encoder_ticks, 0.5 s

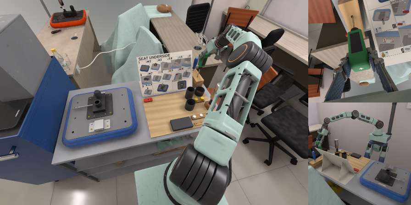R joints 49 66 30 43 -6 46 -39, 729 -422 256, 58 0 -82, -1 100 0, 41. Torso joints 394. Base. Camera -6 117 774, 61 -14 -78, -23 -97 0
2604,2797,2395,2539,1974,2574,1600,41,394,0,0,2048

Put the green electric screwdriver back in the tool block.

2605,2803,2394,2544,1975,2564,1596,32,394,0,0,2048
